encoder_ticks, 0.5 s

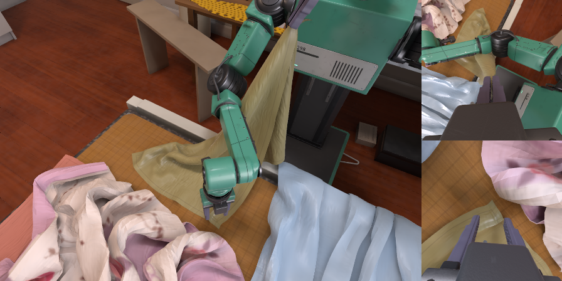R joints 51 11 -54 66 44 -95 -4, 551 -104 52, 0 0 -100, 71 -71 0, 42. L joints 118 15 -51 109 122 -102 53, 280 -90 501, 9 -33 -94, -85 -51 10, 3. Torso joints 442. Camera 801 29 766, -52 -32 -79, -52 85 0
2633,2173,1434,2804,2546,967,2001,42,3390,2217,1466,3284,3438,885,2650,3,442

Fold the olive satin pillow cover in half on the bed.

2605,2154,1432,2766,2519,1009,2075,45,3390,2217,1466,3284,3438,885,2650,4,442
